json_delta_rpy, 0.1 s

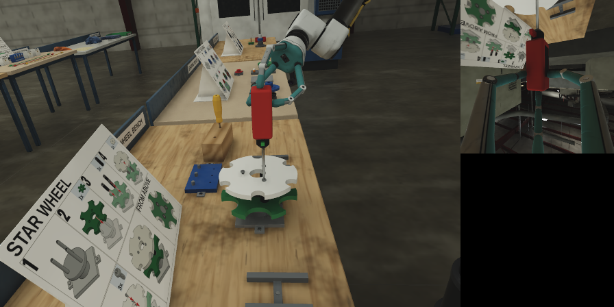R 484 -83 321, 33 89 -32, -75 46 48, 44, tips 0 -31 202, 26 15 197, -20 15 197. Base. Camera 428 548 515, 18 -87 -45, -98 -16 -9

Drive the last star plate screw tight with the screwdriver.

{"arm": {"position": {"x": 0.3, "y": 0.8, "z": 0.4}, "rotation": {"roll": 0.1, "pitch": 0.1, "yaw": 1.6}, "grip": 0.16}}
